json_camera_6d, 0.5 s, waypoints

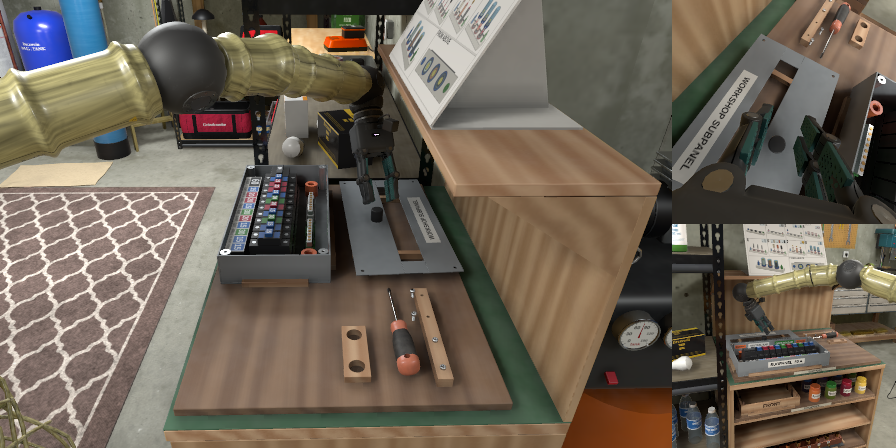R 92 -64 1022, 14 99 -7, -96 12 -23, 39. Camera 558, 1 -86 -50
{"arm": {"position": [0.092, -0.064, 1.022], "rotation": [0.223, -0.100, -0.970, -0.965, 0.121, -0.234], "gripper": 0.039}}

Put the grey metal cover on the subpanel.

{"arm": {"position": [0.092, -0.038, 1.038], "rotation": [0.235, -0.095, -0.967, -0.960, 0.134, -0.246], "gripper": 0.039}}
